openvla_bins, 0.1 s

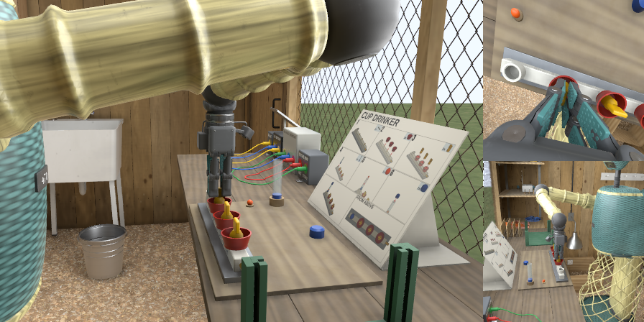R -51 62 981, -2 98 22, 24 21 -95, 7. Base. Camera 374, 1 -98 -21

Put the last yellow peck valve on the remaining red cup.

128 128 128 127 168 137 0 128 128 128
